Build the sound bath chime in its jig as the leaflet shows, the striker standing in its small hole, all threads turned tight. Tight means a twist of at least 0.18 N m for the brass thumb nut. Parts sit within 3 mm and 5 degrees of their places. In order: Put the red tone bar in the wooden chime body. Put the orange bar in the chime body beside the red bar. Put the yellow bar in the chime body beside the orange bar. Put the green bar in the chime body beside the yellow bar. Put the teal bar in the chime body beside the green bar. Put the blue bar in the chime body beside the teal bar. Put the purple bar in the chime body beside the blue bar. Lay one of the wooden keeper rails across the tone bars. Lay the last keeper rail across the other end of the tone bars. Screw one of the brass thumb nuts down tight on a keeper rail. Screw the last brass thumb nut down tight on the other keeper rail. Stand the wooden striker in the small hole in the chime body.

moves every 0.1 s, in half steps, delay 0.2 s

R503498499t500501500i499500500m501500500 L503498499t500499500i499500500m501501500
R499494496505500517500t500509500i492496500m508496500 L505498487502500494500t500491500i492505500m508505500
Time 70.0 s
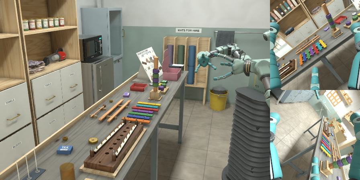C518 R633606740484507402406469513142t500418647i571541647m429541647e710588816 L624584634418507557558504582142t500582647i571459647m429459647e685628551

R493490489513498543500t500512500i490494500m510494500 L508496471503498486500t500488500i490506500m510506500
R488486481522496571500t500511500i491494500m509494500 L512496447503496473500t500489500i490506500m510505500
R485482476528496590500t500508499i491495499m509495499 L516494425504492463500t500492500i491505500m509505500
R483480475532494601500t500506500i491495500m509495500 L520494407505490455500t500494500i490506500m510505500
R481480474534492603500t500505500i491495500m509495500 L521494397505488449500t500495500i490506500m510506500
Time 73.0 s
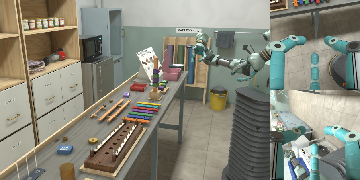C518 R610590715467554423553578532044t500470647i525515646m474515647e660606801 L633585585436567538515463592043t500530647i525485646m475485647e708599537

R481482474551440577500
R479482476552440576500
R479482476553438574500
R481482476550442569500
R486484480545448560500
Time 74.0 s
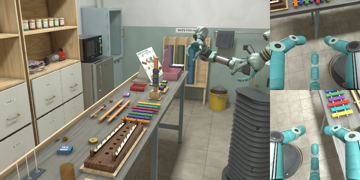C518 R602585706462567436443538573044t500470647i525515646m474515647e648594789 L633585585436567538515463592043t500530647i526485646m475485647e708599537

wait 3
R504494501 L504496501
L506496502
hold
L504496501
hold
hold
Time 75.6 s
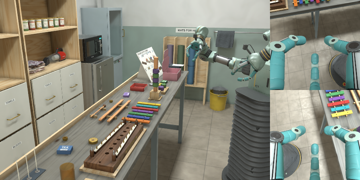C518 R602584706462567436443537573044t500470647i525515646m474515647e647594788 L633584585436567538515463592043t500530647i526485646m475485647e710597536

Le533466497
Le532464499
L504498501500500500500e532464501
R504498501e504498501 Le532462501
hold
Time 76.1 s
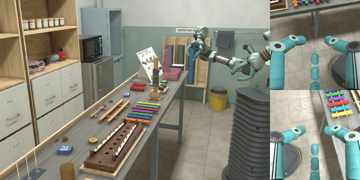C518 R602584706462567436443537573044t500470647i525515646m474515647e647594788 L633584585436567538515463592043t500530647i526485646m475485647e717590535

hold
hold
hold
hold
hold
Re502496501
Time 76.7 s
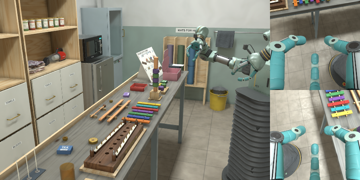C518 R602584706462567436443537573044t500470647i525515646m474515647e648593789 L634584586436567538515463592043t500530647i526485646m475485647e722585535

Re509486505
Re519476513
Re523470514
Re524470515
Re523470512
Re520474509
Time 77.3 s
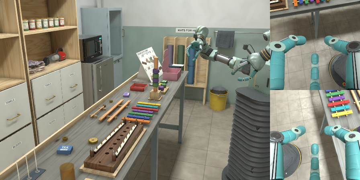C518 R602584706462567436443537573044t500470647i525515646m474515647e650590790 L634584585436567538515463592043t500530647i526485646m475485647e722585535

Le499494502
hold
hold
hold
hold
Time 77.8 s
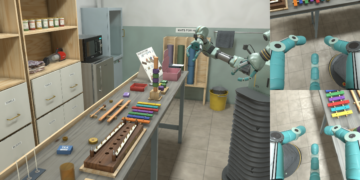C518 R602584706462567436443537573044t500470647i525515646m474515647e654586792 L634584586436567538515463592043t500530647i526485646m475485647e722585535

hold
B502502499
B505506497
L501498498 B509510495
B513514494
B516518492
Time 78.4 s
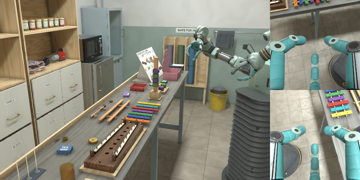C518 R602584706462567436443537573044t500470647i525515646m474515647e654586792 L633584585436567538516463592043t500530647i526485646m475485647e721584534

B520522490
B523525488
B526528486
B529532484
B533535483
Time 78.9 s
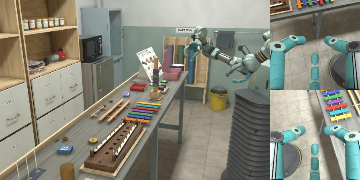C518 R596584698460567438446537575044t500470647i525515646m474515647e651586783 L622584576437567540519463591043t500530647i526485646m475485647e711584523

B536539482
B539541480
B541544478
B543547477
B545549476
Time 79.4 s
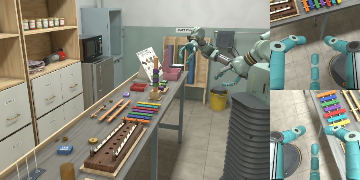C518 R585584684456567440451537579044t500470647i525515646m474515647e646586766 L603584560440567544524463590043t500530647i526485646m475485647e689584503

B548551475
B550553475
B551555474
B552555473
B553556472
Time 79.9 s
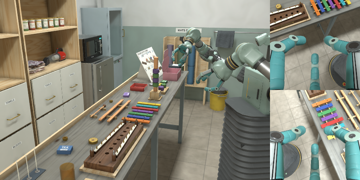C518 R571584669451567444457537582044t500470647i525515646m474515647e637586744 L580584544444567549531463587043t500530647i526485646m475485647e658584478

B554557472
B555558472
B555559472
B555559472
B555558471
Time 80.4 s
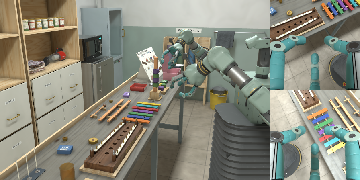C518 R551584650446567449465537586044t500470647i525515646m474515647e625586719 L548584526449567554540463584043t500530647i526485646m475485647e619584453

B555557472
B554557472
B552556473
B551554473
B550553474
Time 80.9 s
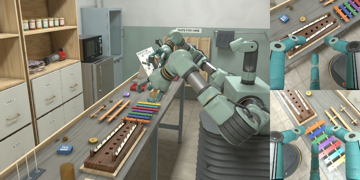C518 R526584632441567455475537589044t500470647i525515646m474515647e609586695 L509584509455567559549463579043t500530647i526485646m475485647e577584430

B548551475
B546549476
B544547478
B542545479
B539542480
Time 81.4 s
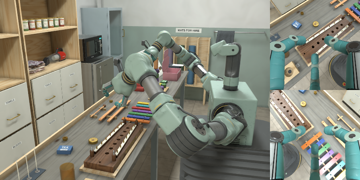C518 R507584621438567460482537591044t500470647i525515646m474515647e593586674 L481585499460567563555463575043t500530647i526485646m475485647e537584414

B536539481
B533536483
B530532484
B527529486
B523526487
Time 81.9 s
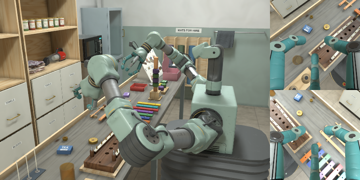C518 R489584612435567465489537592044t500470647i525515646m474515647e579586660 L453585492465567566560463570043t500530647i526485646m475485647e505584404

B520522489
B516518491
B513514494
B509511495
B506506497
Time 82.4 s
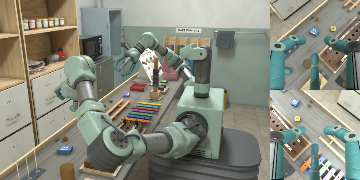C518 R479584608434567468493537593044t500470647i525515646m474515647e571586651 L439585489467567567563463568043t500530647i526485646m475485647e486584399

hold
hold
hold
hold
hold
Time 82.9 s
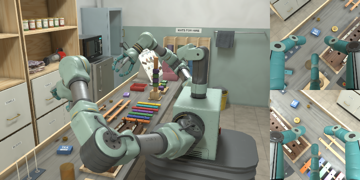C518 R477584607433567468493537593044t500470647i525515646m474515647e569586649 L436584489468567567564463568043t500530647i526485646m475485647e481584398

hold
hold
hold
R506500502
R512510513502502494500
R524526528503502486500
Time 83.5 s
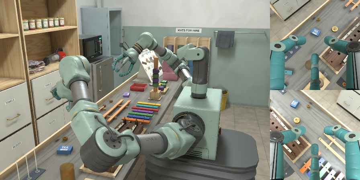C518 R477584607433567468493537593044t500470647i525515646m474515647e569586649 L436584489468567567564463568043t500530647i526485646m475485647e481584398

R540548548506506477500
R555566566509506469500
R566580578511508462500
R572588585511510457500
R573590587513512458500
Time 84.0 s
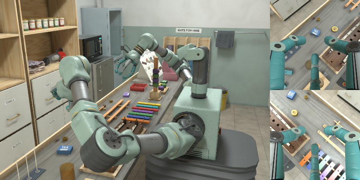C518 R482591614440574472499535594044t500470647i525515646m474515647e572587650 L436584489468567567564463568043t500530647i526485646m475485647e481584398

R572592589513512458500
R572592589515512459500
R572592589515512457500
R573592587515512457500
R573592587517512457500
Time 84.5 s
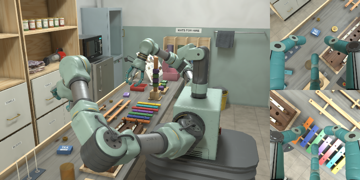C518 R495608630459589481513527595044t500470647i525515646m474515647e580591651 L436584489468567567564463568043t500530647i526485646m475485647e481585398

R571592587517512459500
R566594583518512462500
R556590569515510469500
R545588554511508476500
R532586535507504486500
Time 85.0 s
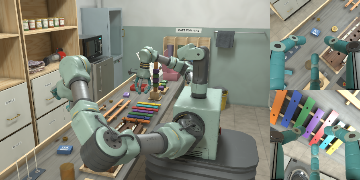C518 R512629650488599494528509596044t500470647i525515646m474515647e585595652 L436584489468567567564463568043t500530647i526485646m475485647e481584398

R522586523505502491500
R513576511
R508564507
R504540501
R503520499500500500500
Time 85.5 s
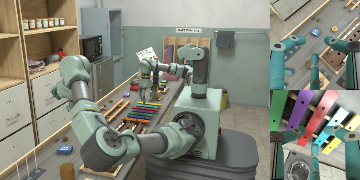C518 R518646658499600500532501595044t500470647i525515646m474515647e588600652 L436584489468567567564463568043t500530647i526485646m475485647e481584398

hold
hold
hold
R503508497
R504520495
R506526496
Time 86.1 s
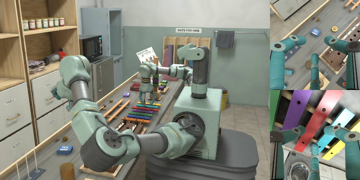C518 R519653658500600500532500595044t500470647i525515646m474515647e589602653 L436584489468567567564463568043t500530647i526485646m475485647e481584398

R504526495
R503520497
R501518496
R503516499
R501516498
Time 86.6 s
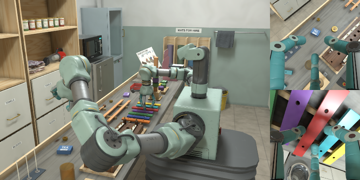C518 R519657658500600500532500595044t500470647i525515646m474515647e589603653 L436584489468567567564463568043t500530647i526485646m475485647e481584398

Rt500505500i497498500m502498501
R500514500i496498500
Rt500505500i496498500m505496502
Rt500502499i498499499m499500501
Rt500505498i495496498m503497500
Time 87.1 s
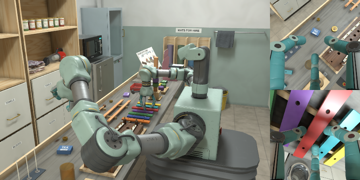C518 R519659658501600501532499595041t500472647i524514647m474516645e589604653 L436584489468567567564463567043t500530647i526485646m475485647e481584398

Rt500507497i493495497m506496499
hold
hold
R502502501499500502500t500503499i498497499m503498500
R500494500500500500500t500499500i501500500m500500501
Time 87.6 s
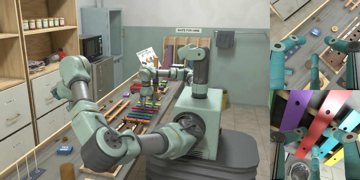C518 R519659658501600500532499595038t500474646i520514646m474516644e589604653 L436584489468567567564463567043t500530647i526485646m475485647e481585398

R497492501499498502500t500498500i503501500m498501500
R492492504499496504500
R495498502
R498504499m501500500
R501506498m503498500
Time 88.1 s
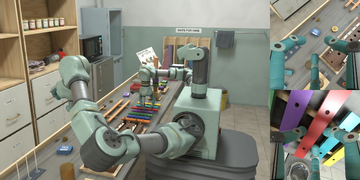C518 R518658658501600500531500595041t500472646i522515646m473516644e588603653 L435584490468567567564463568043t500530647i526485646m475485647e481584398

R501504498500498500500m504497500
Rm504497500
Rt500503501i499497501m499499503
Rt500499500m500499502
Ri498497501m495502502
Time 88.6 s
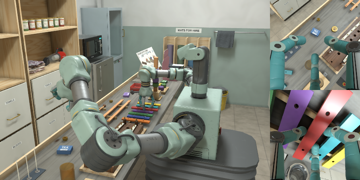C518 R518660658500600500530500595039t500472646i522515646m477515644e588604653 L436584489468567567564463568043t500530647i526485646m475485647e481584398

R503498499t500503499i499498499m500499500
Rt500508498i495496497m504497499
Rt500509498i494496497m506496498
Rm506495498
Rt500505498i498497499m502497499
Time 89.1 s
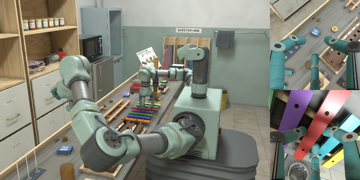C518 R518659658500600500529500596036t500473646i520513646m478514645e588604653 L436584489468567567564463568043t500530647i526485646m475485647e481584398

Rm500497499
Ri499496499
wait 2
R501478498
R501456496
R500426494e490474499
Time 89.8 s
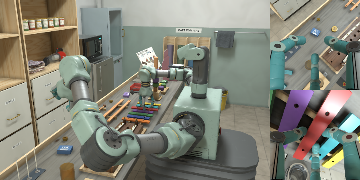C518 R518660658500600500530500596034t500473646i519513645m479514645e588604653 L436584489468567567564463568043t500530647i526485646m475485647e481584398

R496404486e488464498
R490390467t500506498i499495499m501496499
R483390445t500507498i498495499m502495499
R474416412t500508498i497494499m503494499
R465448388
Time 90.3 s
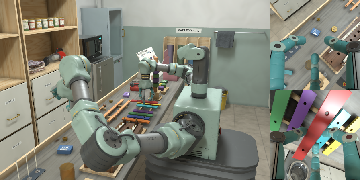C518 R517644656500600500530500596034t500473646i519513645m479514645e587599652 L436584489468567567564463568043t500530647i526485646m475485647e481584398

R459476369
R457490364500502500500i498495498
R458496360
R457496362
R458498360
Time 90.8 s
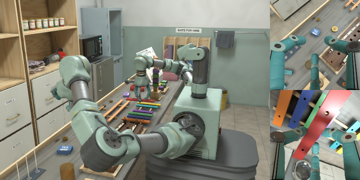C518 R510636636500600500530500595033t500473647i519513646m480513645e577593652 L436584489468567567564463568043t500530647i526485646m475485647e481584398

R456496361
R457498362
R457498362i499494499m502495499
R457498362
R457496362
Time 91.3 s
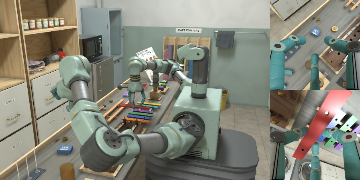C518 R500636605500600501530499595033t500473647i519513645m480513645e557590648 L436584489468567567564463568043t500530647i526485646m475485647e481584398

R457496362
R457496362
R457498362
R457498362
R457498362
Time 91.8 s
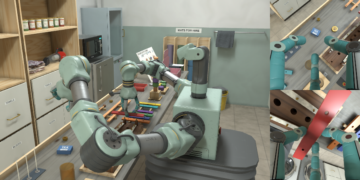C518 R492636580500600501530499595033t500473647i519512646m480513645e532588637 L436584489468567567564463568043t500530647i526485646m475485647e481584398

R459498363500502500500
R459498365
R457496364t500509497i500495499m501495498
R457496364
R457496364
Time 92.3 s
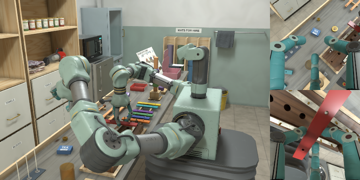C518 R482636550501600501531499595033t500473647i519512646m480513645e510586616 L435584489468567567564463568043t500530647i526485646m475485647e481584398

R459498365
R461502370
R466516386
R472532410
R483544441
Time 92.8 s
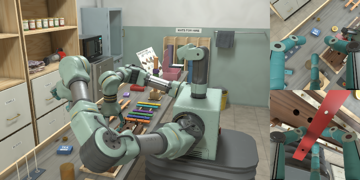C518 R473636523501600501531499595034t500473647i520512646m480513645e497585590 L436584489468567567564463568043t500530647i526485646m475485647e481584398

R491544465497502501500e483544469
R497530484
hold
R503502499499500502500
Ri499496499m500494499
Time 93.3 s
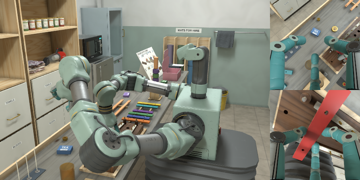C518 R470644512501600500532500595034t500473647i520512646m480513645e492590578 L436584489468567567564463568043t500530647i526485646m475485647e481584398

R504498501
hold
R503500503499500502500
R507504505497502503500
R509508503496502505500
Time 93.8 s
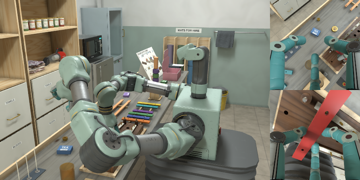C518 R470644512500600500532500595034t500473647i519512646m480512645e492591578 L436584489468567567564463567043t500530647i526485646m475485647e481584398

R511512504496504505500
R509512503496502505500
R508512503
R504510501
R502510501
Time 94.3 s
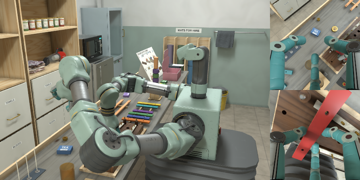C518 R471647512497600498533503594034t500473647i519512646m479512645e492594581 L436584489468567567564463567043t500530647i526485646m475485647e481584398

R502510501
R504510501
R504508501
hold
hold
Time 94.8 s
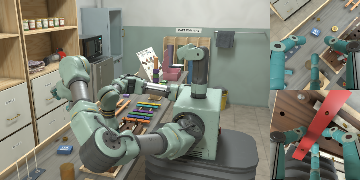C518 R471649512497600498533503594034t500473647i519512646m479512645e492596581 L436584489468567567564463567043t500530647i526485646m475485647e481584398

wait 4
R503498503
hold
hold
hold
Rt500505499i500497500m500498500
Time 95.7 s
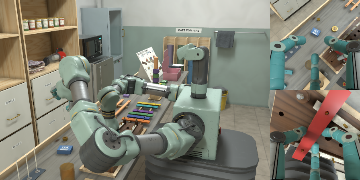C518 R471650513497600497533504594034t500473647i519512646m480512645e492596581 L436584489468567567564463567043t500530647i526485646m475485647e481584398

Rt500501500i500500501m501500500
Rt500499500i501501500m499501500
Rt500497500i503501500m497501500
Ri503501499
hold
Ri501501500
Ri503501501m499500501
R504488501t500501499i503501501m498501501
R503470503
R505444510
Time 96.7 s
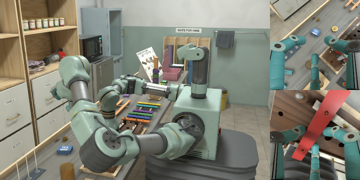C518 R471650513497600497533503594041t500469647i523514646m477514645e492596582 L436584489468567567564463567043t500530647i526485646m475485647e481584398

R509422522i501500500
R519420549i501500500m499500501
R530440583
R540464614501500498500e538486602
R545484632
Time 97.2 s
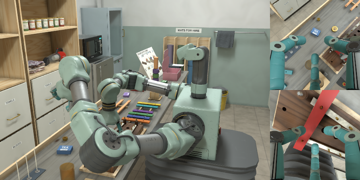C518 R471642514497600497533503594043t500470647i525515646m475515646e494589584 L435584489468567567564463567043t500530647i526485646m475485647e481584398

R547494637
R549498638503500499500
R550498636503500497500
R549496638
R547498637
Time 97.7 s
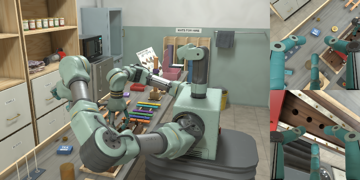C518 R480636540497600498533503594044t500470646i526515647m474515647e504587607 L436584489468567567564463567043t500530647i526485646m475485647e481584398

R547498637
R549498638e607508599
R549496638503500499500e610508590
R549498638
R547498637503498497500
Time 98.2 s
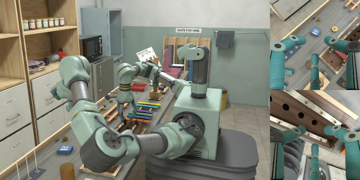C518 R489636567498600499533502594044t500470646i526515647m474515647e523587629 L436584489468567567564463567043t500530647i526485646m475485647e481584398

R547498637
R548500636
R543510625
R537526604
R528546578
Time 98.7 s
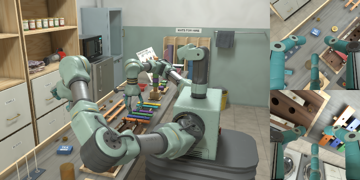C518 R498636595499600500532501595044t500470646i526515647m474515647e547589645 L436584489468567567564463567043t500530647i526485646m475485647e481585398

R518562551
R513570530
R507566515
R506548506
R503526503
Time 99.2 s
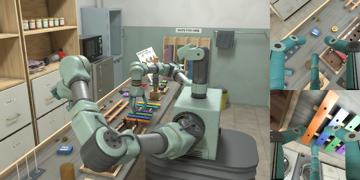C518 R503645611500600500532500595044t500470646i526515647m474515647e561595650 L436584489468567567564463568043t500530647i526485646m475485647e481585398

hold
hold
hold
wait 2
R501498498
R501498496
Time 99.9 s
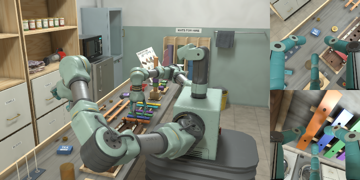C518 R503652612500600500532500595044t500470646i526515647m474515647e562598651 L436584489468567567564463568043t500530647i526485646m475485647e481584398

hold
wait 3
R499510502501500498500
R497522503
R497528503
R497528503500498500500
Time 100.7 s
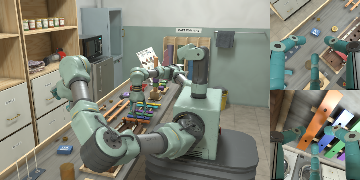C518 R503652612500600500532500595044t500470646i526515647m474515647e562598651 L436584489468567567564463568043t500530647i526485646m475485647e481585398

R499522502
R502520501
R502516501
R503514499
R503510499
